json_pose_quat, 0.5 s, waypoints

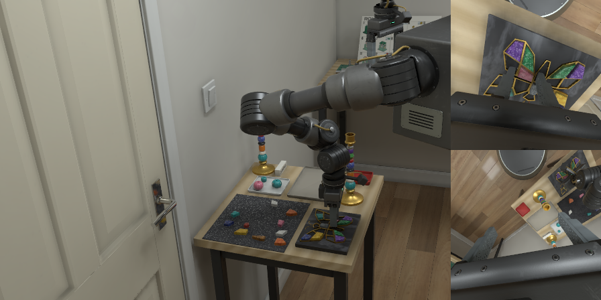R 315 -32 484, 0 0 -100, 0 100 0, 110. L 303 213 31, 0 0 -100, -57 82 0, 38. Camera -698 1339 989, 73 -54 -42, -62 -78 -9
{"right": {"position": [0.315, -0.032, 0.484], "rotation": [0.000, 0.000, -1.000, 0.000], "gripper": 0.110}, "left": {"position": [0.303, 0.213, 0.031], "rotation": [0.001, 0.298, -0.954, 0.000], "gripper": 0.038}}

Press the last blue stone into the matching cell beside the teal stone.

{"right": {"rotation": [0.000, -0.001, -1.000, 0.000]}, "left": {"position": [0.350, 0.252, 0.053], "rotation": [0.001, 0.380, -0.925, 0.000]}}
